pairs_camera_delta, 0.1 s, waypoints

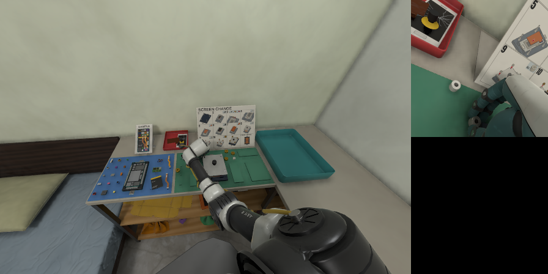R -31 127 892, -1 75 66, 15 -65 75, 7, tips 15 35 124, 25 57 126, 6 57 125, -10 40 60, -21 40 54. Base. Head -32 40. Camera 695, 1 -76 -65

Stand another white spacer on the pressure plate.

position x=+0 y=-3 z=-3 grip=-7 thumb thumb_x=+1 thumb_y=+10 thumb_z=-3 index index_x=-1 index_y=-6 index_z=-2 middle middle_x=+0 middle_y=-5 middle_z=-3 ring ring_x=+0 ring_y=+1 ring_z=-2 little little_x=+0 little_y=+0 little_z=-1 | base forward=+0 left=+0 turn_left=+0.0 | head pan=+0.2 tilt=+0.0
